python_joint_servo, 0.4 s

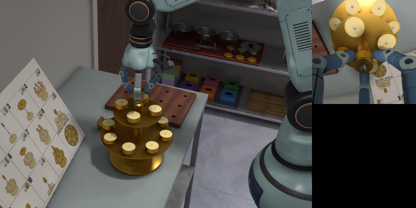R joints 8 8 105 1 60 -37, 425 -62 245, 0 0 -100, 88 48 0, 35, tips 0 -25 146, 22 13 146, -22 14 147. Torso joints 279. Base. Camera 394 942 901, -2 -82 -57, -100 -2 6
arm.servo_j([0.146, 0.136, 1.824, 0.021, 1.053, -0.652])
arm.gripper.move(0.035)
arm.move_thumb(0.000, -0.025, 0.146)
arm.move_index(0.022, 0.013, 0.146)
arm.move_middle(-0.022, 0.014, 0.147)
torso.move(0.279)
base.move(0.000, 0.000, 0.000)

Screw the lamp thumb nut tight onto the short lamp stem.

arm.servo_j([0.146, 0.135, 1.825, 0.020, 1.050, -1.592])
arm.gripper.move(0.036)
arm.move_thumb(0.000, -0.026, 0.147)
arm.move_index(0.023, 0.013, 0.146)
arm.move_middle(-0.022, 0.014, 0.146)
